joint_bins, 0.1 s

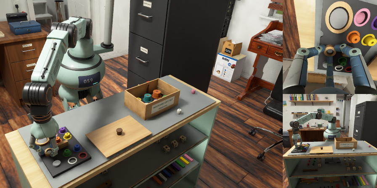R joints 35 66 39 5 68 -112, 550 -407 840, 1 0 -100, 26 97 0, 28, tips 0 -22 146, 19 11 146, -20 11 146. Torso joints 267. Base. Camera 1259 -538 1506, -67 53 -52, 59 81 6

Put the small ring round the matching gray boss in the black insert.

128 128 128 128 128 128 48 128 126 129 131 130 129 125 130 129 128 128 128 128
